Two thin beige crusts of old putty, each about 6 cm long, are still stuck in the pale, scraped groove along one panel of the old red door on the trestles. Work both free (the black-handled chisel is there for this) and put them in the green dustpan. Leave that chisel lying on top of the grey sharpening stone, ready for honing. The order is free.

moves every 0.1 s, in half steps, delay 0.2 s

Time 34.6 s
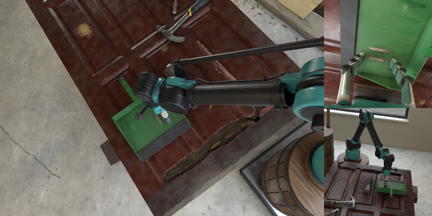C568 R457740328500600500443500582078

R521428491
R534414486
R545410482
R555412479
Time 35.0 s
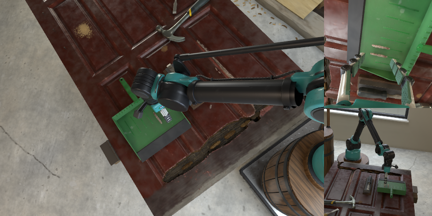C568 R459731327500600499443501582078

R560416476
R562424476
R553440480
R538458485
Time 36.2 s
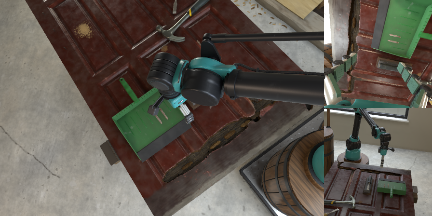C568 R478703320500600500443501582116

hold
hold
hold
hold
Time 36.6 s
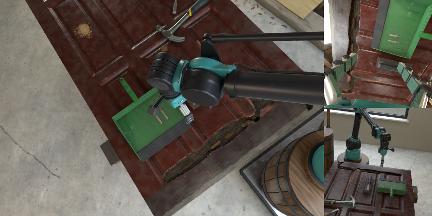C568 R478703320500600500443501582116

done
